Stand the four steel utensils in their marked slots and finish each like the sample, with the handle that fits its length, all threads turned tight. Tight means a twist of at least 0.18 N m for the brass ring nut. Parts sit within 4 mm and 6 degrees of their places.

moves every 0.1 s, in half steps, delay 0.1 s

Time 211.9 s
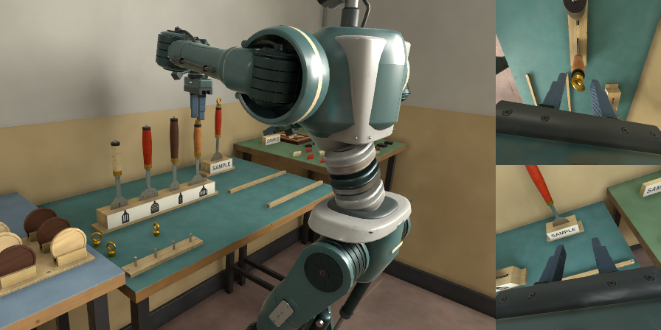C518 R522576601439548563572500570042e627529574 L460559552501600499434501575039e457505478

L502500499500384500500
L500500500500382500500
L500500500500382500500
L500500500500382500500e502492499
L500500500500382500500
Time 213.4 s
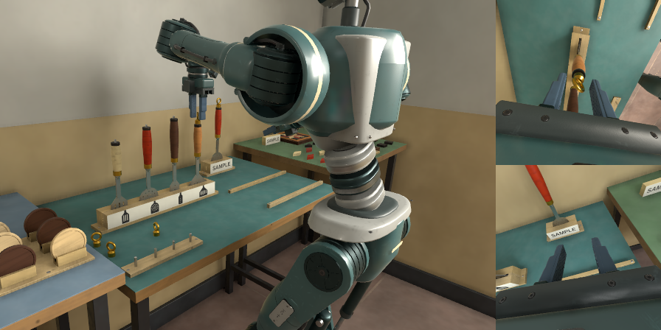C518 R522576601439548563572500570042e627529574 L460559552501600500578499438039e458499478

hold
L500500500500496500500
hold
hold
L500500500500504500461
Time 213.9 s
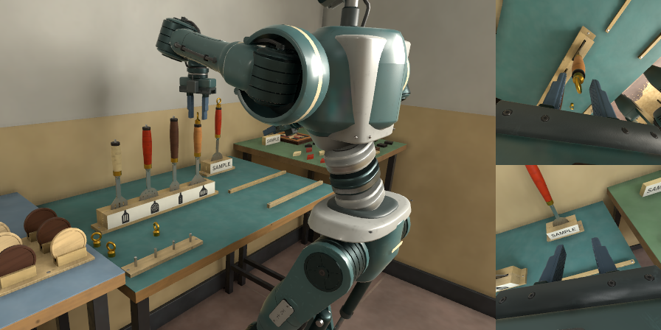C518 R522576601439548563572500570042e627529574 L460559552501600500593499464039e458499478

L500500500500514500500
L500500500500554500500
L500500500500596500500e498502496
L499500498500614500500
L499500498500612500500
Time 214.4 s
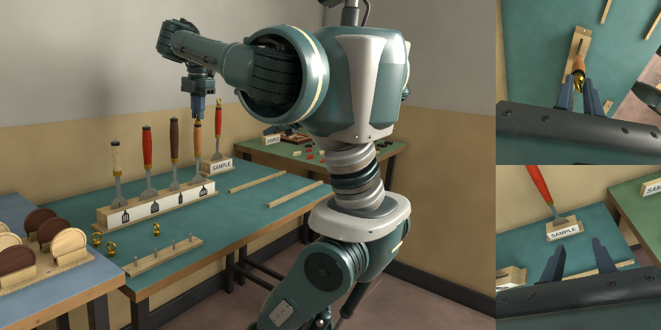C518 R522576601439548563572500570042e627529574 L460559552501600500573499431011e458499478

L500500500500584500500
L500500500500556500500
L500500500500542500500e501498502
L500500500500540500500
L500500500500538500500
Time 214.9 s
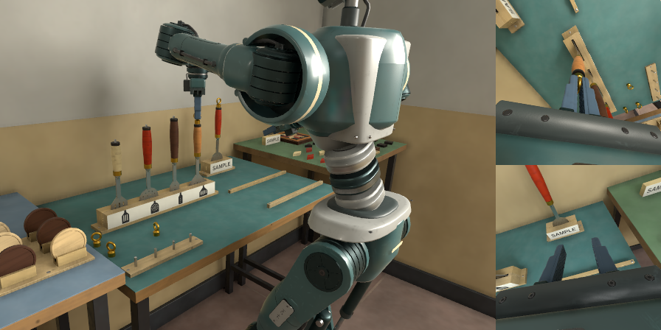C518 R522576601439548563572500570042e627529574 L460559552501600500509500400006e457501477

L500500500500544500500
L500500500500572500500
L500500500500600500500e501502502
L500500500500614500500
L500500500500618500500
